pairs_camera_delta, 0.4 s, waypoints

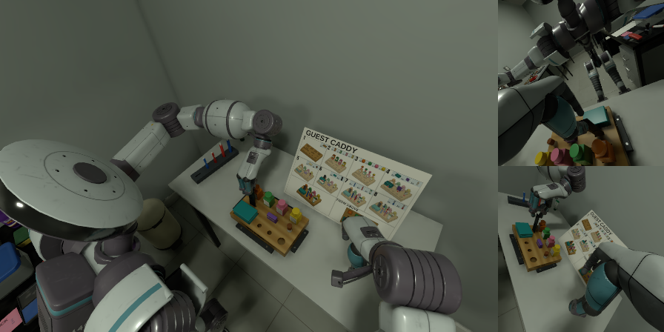R 256 219 569, 13 65 75, 10 -76 64, 44, tips 22 13 153, 22 102 155, 9 54 92. L 5 84 842, 6 74 67, 47 -62 63, 5, tips 21 -40 153, 24 -76 155, 9 -54 90. Camera 1634, -13 -65 -74

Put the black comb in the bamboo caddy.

R: position x=+0 y=+0 z=+0 rotation rx=-0.3 ry=+0.2 rz=-0.2 grip=+1 thumb thumb_x=+0 thumb_y=-1 thumb_z=+0 index index_x=+0 index_y=+0 index_z=+0 middle middle_x=+0 middle_y=+0 middle_z=-1 | L: position x=-5 y=-10 z=+10 rotation rx=+0.1 ry=-2.8 rz=-2.4 grip=+9 thumb thumb_x=+0 thumb_y=+8 thumb_z=+0 index index_x=-1 index_y=-7 index_z=+0 middle middle_x=+0 middle_y=+0 middle_z=+2
